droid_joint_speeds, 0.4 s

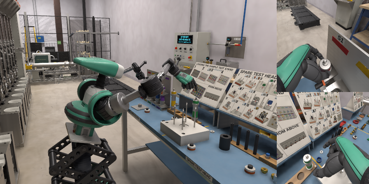R joints 145 37 -105 88 -106 90 -60, 671 -197 1080, 46 22 -86, 43 -90 0, 51, tips 15 1 125, 15 92 125, 6 43 74, -10 40 66, -21 39 59. L joints 112 62 -74 64 50 -73 92, 707 566 992, 56 -11 -82, -18 -98 1, 22, tips 17 -21 124, 15 -72 125, 7 -45 62, -10 -43 56, -22 -41 51. Torso joints 120. Base. Camera -195 -1324 1407, 39 89 -25, 92 -40 0

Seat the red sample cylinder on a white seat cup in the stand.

[0.01, 0.01, 0.00, 0.01, 0.00, 0.00, 0.00, 0.46, 0.000, 0.000, 0.000, 0.000, 0.000, 0.000, 0.000, 0.000, 0.000, 0.000, 0.000, 0.000, 0.000, 0.000, 0.000, 0.06, 0.05, 0.04, 0.09, 0.00, -0.11, -0.03, 0.66, -0.001, 0.025, 0.000, 0.000, -0.024, 0.000, 0.000, 0.003, 0.010, 0.001, 0.003, 0.004, -0.001, 0.002, 0.003, 0.000, 0.000, 0.000, 0.000]
